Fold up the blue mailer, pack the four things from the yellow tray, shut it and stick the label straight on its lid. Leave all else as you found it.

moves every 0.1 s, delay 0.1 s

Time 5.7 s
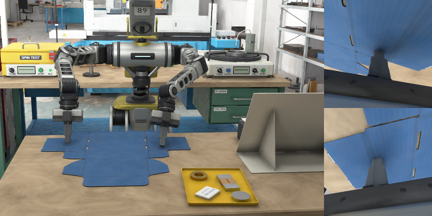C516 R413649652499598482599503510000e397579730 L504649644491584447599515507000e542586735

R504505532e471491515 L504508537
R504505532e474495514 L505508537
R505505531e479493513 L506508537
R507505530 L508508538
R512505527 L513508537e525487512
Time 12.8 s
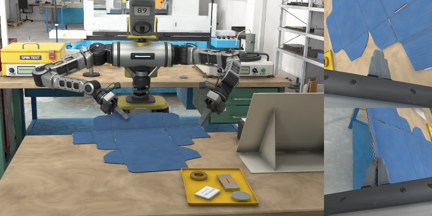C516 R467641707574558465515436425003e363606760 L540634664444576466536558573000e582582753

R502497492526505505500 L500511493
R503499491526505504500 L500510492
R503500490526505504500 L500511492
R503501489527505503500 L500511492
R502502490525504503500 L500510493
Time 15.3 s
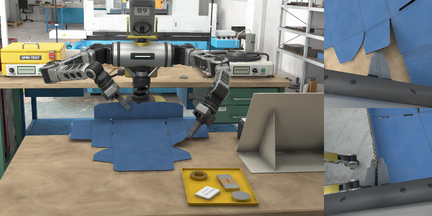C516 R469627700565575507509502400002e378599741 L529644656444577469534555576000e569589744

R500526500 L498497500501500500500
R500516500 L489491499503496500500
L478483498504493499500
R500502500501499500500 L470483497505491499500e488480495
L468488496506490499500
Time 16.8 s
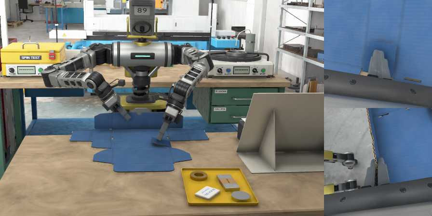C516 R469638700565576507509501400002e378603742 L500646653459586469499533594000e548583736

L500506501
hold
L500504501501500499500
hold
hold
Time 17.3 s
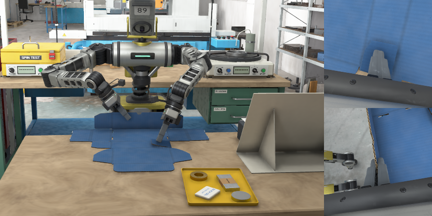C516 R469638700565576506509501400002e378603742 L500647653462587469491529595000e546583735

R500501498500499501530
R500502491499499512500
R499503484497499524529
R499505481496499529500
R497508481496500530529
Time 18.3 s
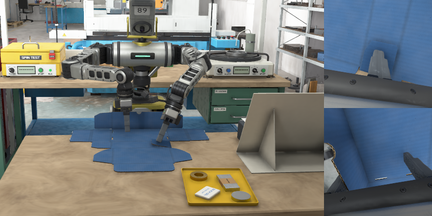C516 R467644689505600501511501401104e405591727 L500647653463588469491529595000e546583735

R500510498
R500507499
R500507499
R500508499
R500510499
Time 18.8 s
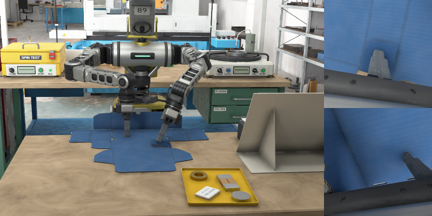C516 R467650687500600499511499401103e407592727 L500647653463587469491530595000e546583735

hold
R499510500
hold
hold
R500509499503500500497 L499481507504501502500
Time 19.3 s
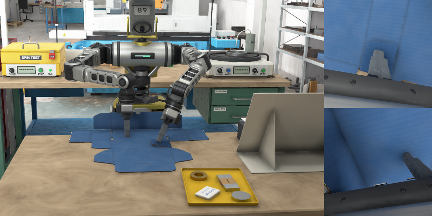C516 R467650687500600497510497401103e406593727 L500647653463587469491530595000e546583735

L499459514507501503500
R499509500 L506453521507500503500
L513464529507500504500e532468513
R499509500 L523479537507500504500
L529492543507501503500
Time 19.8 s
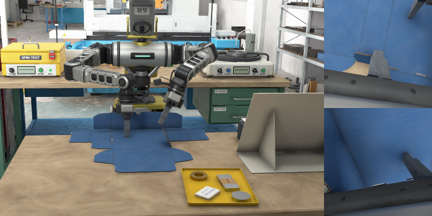C516 R467650687501600497510497401100e406593727 L502632661459588477490521597000e556571739

R499509500504500501500 L532498546507501503500
L532499547508501504500
L533499547508501504500
L531500546507500503500
L523505545506500502500e532499534
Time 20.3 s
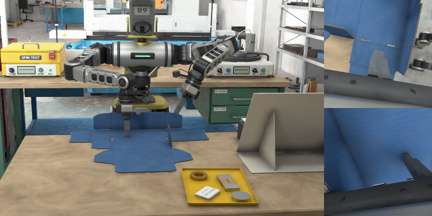C516 R467650686501600497510497401100e406593727 L519627688453587489489507599000e581565755

L514513543505501502500e525501529
L501522538
L491527528
L490520501
L493510474
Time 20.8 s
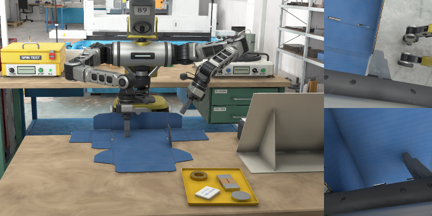C516 R467650686501600497510497401100e406593727 L524635709450587494490500599000e593567767

L492504465
L489502466
L481500469
L474500474
L471500482e476498481
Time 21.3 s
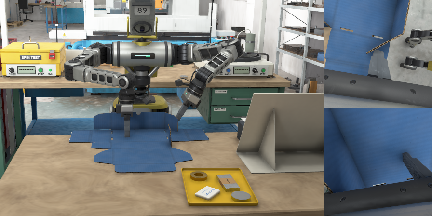C516 R467650686500600497510497401100e407592727 L518637694450587495490500600000e582570755

L470501490e479496485
L471501498e484495490
L472501504
L476501510
L480501513
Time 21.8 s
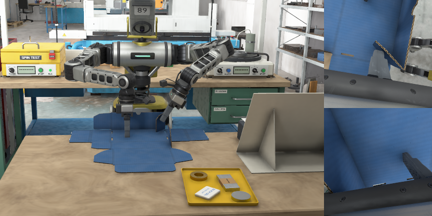C516 R467650686500600497510497401100e407593727 L502637691451587495490500599000e572568747

L485501514
L490501513
L495501507
L499501502
hold
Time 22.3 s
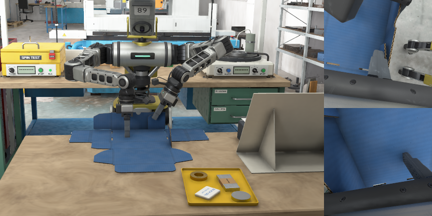C516 R467650686500600497510497401101e407593727 L495637697451587494490501599000e571565747

hold
L505481486497499492540
L511464471494498484540
L517471456493497481540
L522492447493497481540e463492487
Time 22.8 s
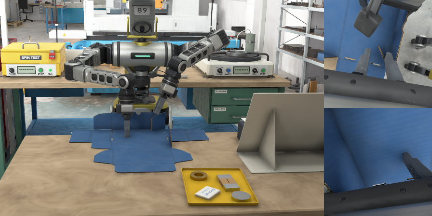C516 R467650686501600497510497401100e407593727 L498627689464593488488509599040e566558747

L524503442492498482540e460503483
L524505441492498482530e459514482
L523510444492498482500e460527481
L520518451493498484500
L513530470497498490500
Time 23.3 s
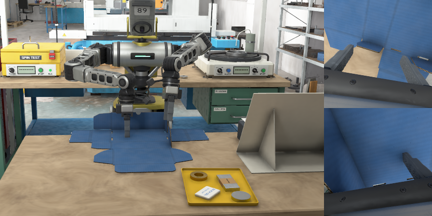C516 R467650686500600497510497401100e407593727 L509628662494597475489525596100e545563739

L505539489
L502536503503500500500
L500524510506500501500
L499508510506500501500
L499496510505500501500
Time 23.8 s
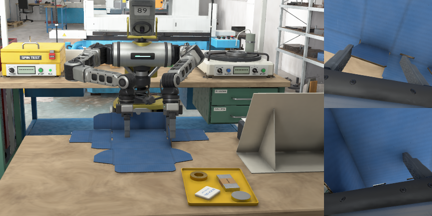C516 R467650686501600497510497401100e406593727 L512643657502597477490523597101e537575735

L498492511506501500500
L498489511507501500500
L497486513508500501500
L497483516509500501500
L498484518510501501500
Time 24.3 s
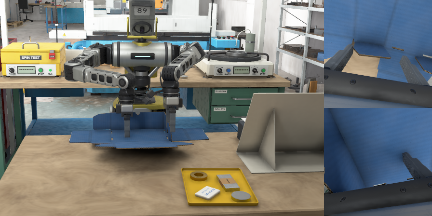C516 R467650686501600497511497401100e406593727 L512637663501599487489513599101e538572736

L497486519510501501500
L497490519508500501500
L497494520505500501500
L497498520
L497501520
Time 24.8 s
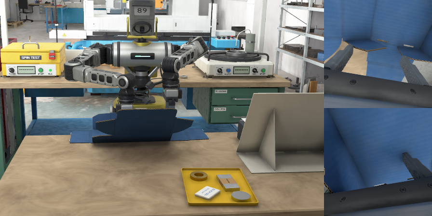C516 R467650686501600497511497401100e406593727 L511630672500600498490502599101e541566737

L497504520
L498506519
L498508517
L499510515503500500483
L500510509
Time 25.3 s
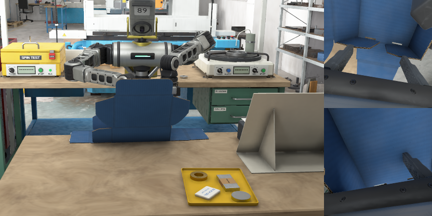C516 R467650686501600497511497401100e406593727 L510630681500600497490503599099e549560740

L501508502503500500491
L501509500
L501511501502501500495
L501513501
L501514500
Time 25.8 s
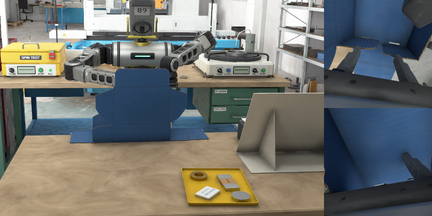C516 R467650686501600497511497401100e407593727 L510631683500600498490502599071e551560741

L501515499
L502516499
hold
hold
L502511499
L501508498504499499485
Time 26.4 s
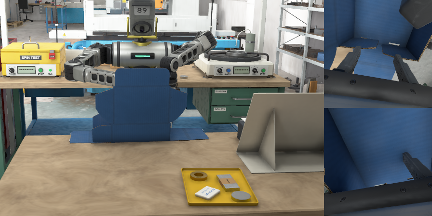C516 R467650686501600497511497401100e407593727 L509632683499600497490503599070e551560741

R499509501 L500509499e494502498
L499509500502500500485
L500512501
L500512501501500500485
L501515501
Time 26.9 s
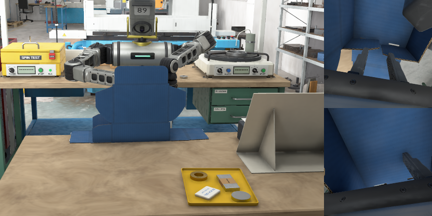C516 R467650686501600497511497401100e407593727 L509633683499600498490502599027e550560740

L500517502
L500518503
L500519505
L500520506
L500520507
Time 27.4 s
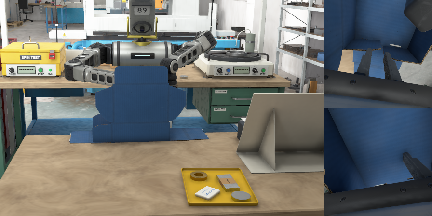C516 R467650686501600497511497401101e407593727 L509633683499600495489505599026e551560741

hold
hold
hold
R484489500 L500520507506501499510
R469469499
R467452497 L500519507
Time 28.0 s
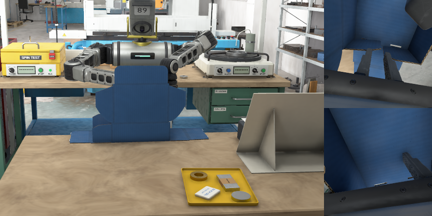C516 R465649687500600498511498401100e405592727 L509633683499600495489505599027e551559741

R471451495501499499500
R469463488497494496500
R465480481492488492460
R463495476488484488460
R463505474485481485460
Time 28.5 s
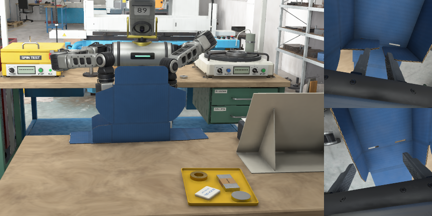C516 R446628682507599493519492402094e389583733 L509633683499600497490503599034e551560741

R463509472484480485460
R465510471484480485460
R471511469484480485470
R479513468483480485500
R493515465483480485500
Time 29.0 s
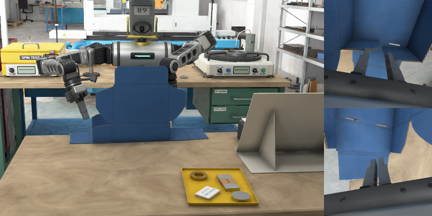C516 R427631668541587473545456422000e372592745 L509633683499600497490503599034e551560741

R504517463484480485500
R509515469488484488500
R509512478491489492500
R509510481492491494500
R508510481492491494500
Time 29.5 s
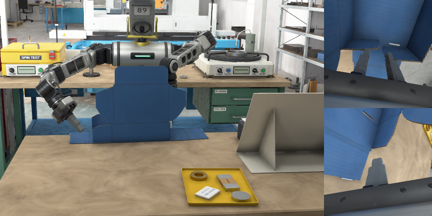C516 R427637652567568471550429451000e382601739 L509633683499600497490503599034e551560741

R507508486494493495500
R504505493
R506503498500499500500
R514503500
R520504501
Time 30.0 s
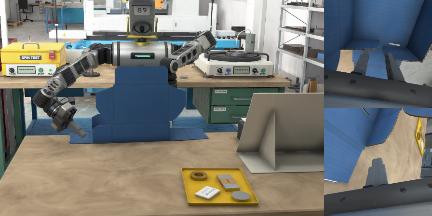C516 R430641646576559472549420464000e394602733 L509633683499600497490503599034e551560741

R521503502
R515502506501501501500
R505501513503502503500
R498500519505502504500
R498500521506502504500
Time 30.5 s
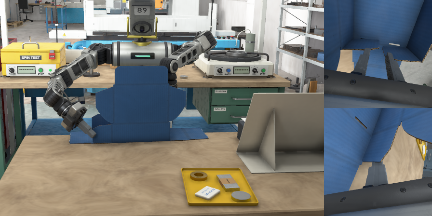C516 R439641649575560473550422463000e389605736 L509633683499600497490503599034e551560741

R501500522501502507500
R505499523492501511500e469491520
R509497524486501513500
R515495523484501515500
R522495521485500518500
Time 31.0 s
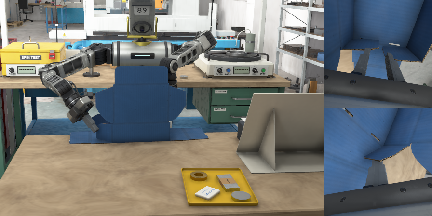C516 R440640663562570465561429465000e373601746 L509633683499600497490503599034e551560741

R529496516489498519500
R532497510493497520500
R533498502495497520500
R532498496497496518500
R527500490498495513500
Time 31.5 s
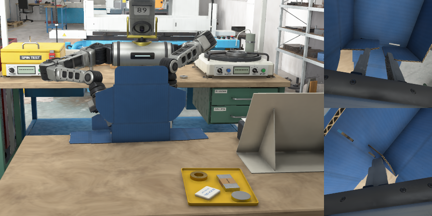C516 R455637671536580451584450480000e378596741 L509633683499600497490503599034e551560741

R522501487497494510500
R517502484497494509500
R514502485498494508500
R508502490
hold
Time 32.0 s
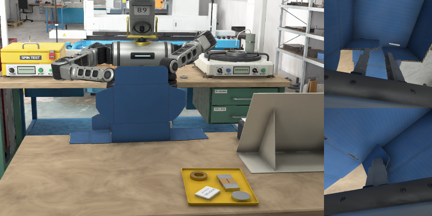C516 R466637664524583450594468491000e393593731 L509633683499600497490503599034e551560741

R500501498500500500500
hold
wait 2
R500502497
R500503496
R500503497500500500500
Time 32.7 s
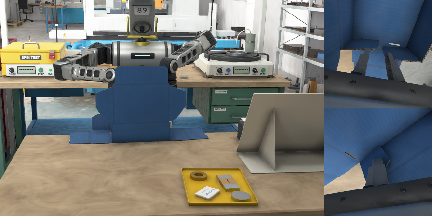C516 R466637663523583450595469492000e394593731 L509633683499600497490503599034e551560741

R500503498
hold
hold
R492482511507498499500 L501520504502500499500
R481464524513496497500 L501519503501500499500
R465470529515495496500 L501519503500500499500
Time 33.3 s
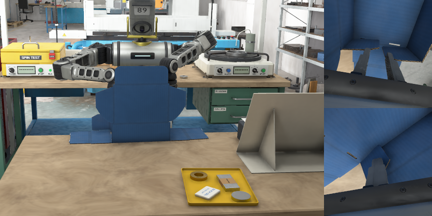C516 R466637664524584451595469492000e392591732 L509633683499600497490503599034e551559741

R452489528516494497500 L501518502499500499500
R445499527516494497500 L501518502499500498500
R445502527515495497500 L501517502499500499500
R451508530514496497500 L501517502500500499500
R460514533512496498500 L501516502500500499500
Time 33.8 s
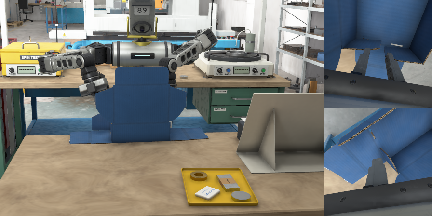C516 R440626681534592480593464492000e373588743 L509633683500600490490510599034e552558742

R479523535507497499500
R497528534503499500500
R503520521
R501507506
hold
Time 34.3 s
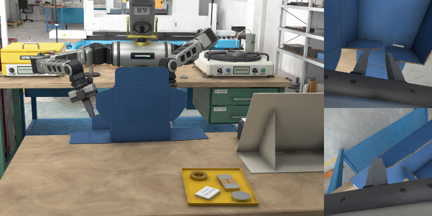C516 R430636698536593492593463491000e363591756 L509633682501599488490512599035e552557742

hold
R507503483502499501500
R513505469503499502500
R518504466504499502500
R520501470504500502500
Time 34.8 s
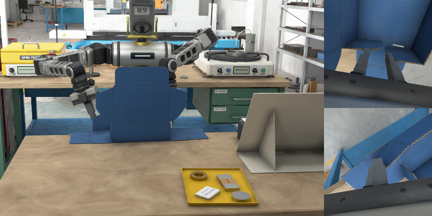C516 R434637690534594495593465491000e368592749 L509633682501599488490512599034e552557742

R527500476504500502500
R532500482504499502500
R532501490504499502500e530495480
R530501498503500502500
R529501506503500502500
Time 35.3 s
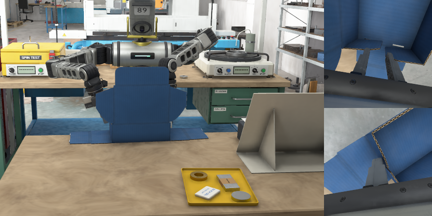C516 R449637681531595503595470489000e385591735 L509633682501599488490512599034e552557742

R527501512504499502500
R522501517504499502500
R517502520504500502500
R510502518504500502500
R505499514502499502500
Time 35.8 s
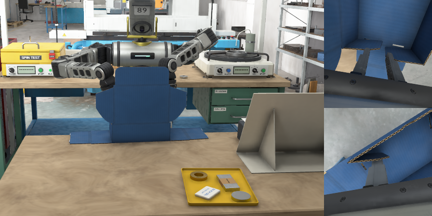C516 R461637689527596510596474488000e392591732 L509633682501599488490512599035e552557742

R503485505492496505500
R501471496482493508500
R495471488477492509500
R487479483476492509540
R480491479475492509540
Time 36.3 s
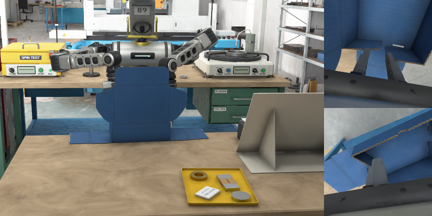C516 R461627690516598490599484501000e391584732 L509633682501599488490512599035e552557742

R478503476477492509540
R483518476484494506512
R491529478492497503500
R496535482
R501534485
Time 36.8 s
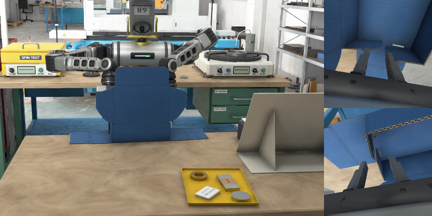C516 R451633677507591459599500516046e385585735 L509633682501599488490512599035e552557742

R502530488
R502524490
R501514494
R500505498499500500460
R500501499499500500460
